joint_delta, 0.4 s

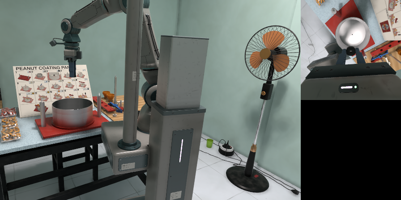R joints -80 11 -34 105 7 66 -32, 339 333 276, 0 0 -100, 97 -25 0, 29. Torso joints 401. Base. Camera -785 360 489, 89 -36 -29, -35 -93 7

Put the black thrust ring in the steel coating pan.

R561534555519511447490471 B500500500
